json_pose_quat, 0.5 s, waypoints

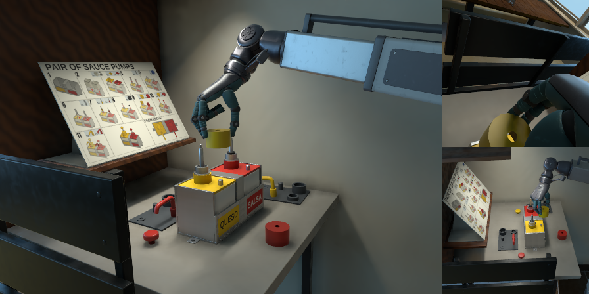R 706 -85 255, -13 16 -98, 79 61 -1, 46, tips 16 16 122, 24 78 123, 6 76 123, -8 29 65, -16 31 57. Base. Camera 385 603 388, 40 -89 -22, -91 -41 -3
{"arm": {"position": [0.706, -0.085, 0.255], "rotation": [0.094, -0.440, -0.892, -0.043], "gripper": 0.046, "thumb": [0.016, 0.016, 0.122], "index": [0.024, 0.078, 0.123], "middle": [0.006, 0.076, 0.123], "ring": [-0.008, 0.029, 0.065], "little": [-0.016, 0.031, 0.057]}, "base": [0.000, 0.000, 0.000]}

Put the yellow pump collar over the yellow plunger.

{"arm": {"position": [0.763, -0.106, 0.237], "rotation": [0.091, -0.441, -0.892, -0.044], "gripper": 0.031, "thumb": [0.017, 0.044, 0.114], "index": [0.022, 0.065, 0.122], "middle": [0.006, 0.060, 0.118], "ring": [-0.009, 0.029, 0.063]}}
